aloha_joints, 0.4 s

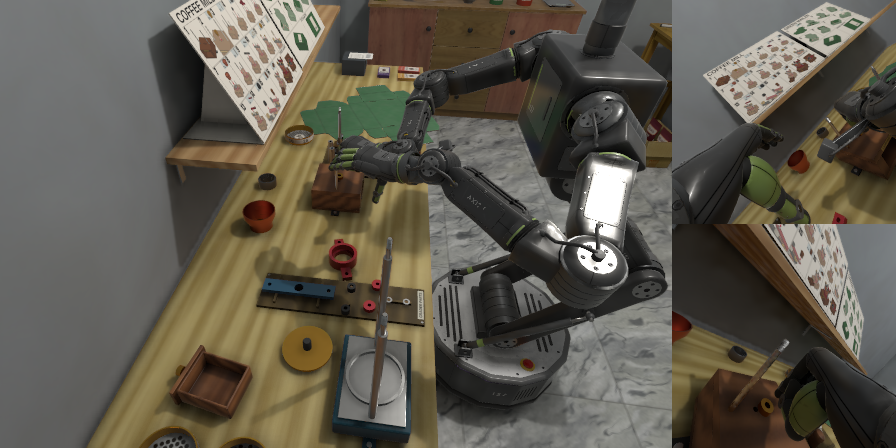R joints 70 0 -96 78 5 -107 107, 582 -6 111, 48 -29 -83, 71 -43 56, 0, tips 21 44 80, 18 45 124, 6 44 74, -10 40 66, -22 39 60. L joints 44 69 -45 122 49 -37 31, 512 214 219, 44 -24 -87, -77 41 -50, 96, tips 15 12 123, 21 -106 124, 4 -106 125, -13 -107 122, -28 -104 102. Torso joints 360. Base. Camera 455 977 760, 11 -74 -66, -99 -14 0
[0.768, 1.204, -0.782, 2.137, 0.863, -0.637, 0.540, 1.00, 0.015, 0.012, 0.123, 0.021, -0.106, 0.124, 0.004, -0.106, 0.125, -0.013, -0.107, 0.122, -0.028, -0.104, 0.102, 1.230, 0.002, -1.674, 1.360, 0.090, -1.864, 1.863, 0.00, 0.021, 0.044, 0.080, 0.018, 0.045, 0.124, 0.006, 0.044, 0.074, -0.010, 0.040, 0.066, -0.022, 0.039, 0.060, 0.360, 0.000, 0.000, 0.000]

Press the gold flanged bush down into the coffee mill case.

[0.768, 1.205, -0.782, 2.137, 0.863, -0.637, 0.540, 1.00, 0.015, 0.012, 0.123, 0.021, -0.106, 0.124, 0.004, -0.106, 0.125, -0.013, -0.107, 0.122, -0.028, -0.104, 0.102, 1.196, -0.001, -1.689, 1.325, 0.065, -1.830, 1.883, 0.00, 0.022, 0.045, 0.080, 0.017, 0.047, 0.124, 0.006, 0.043, 0.075, -0.010, 0.040, 0.066, -0.022, 0.039, 0.060, 0.360, 0.000, 0.000, 0.000]
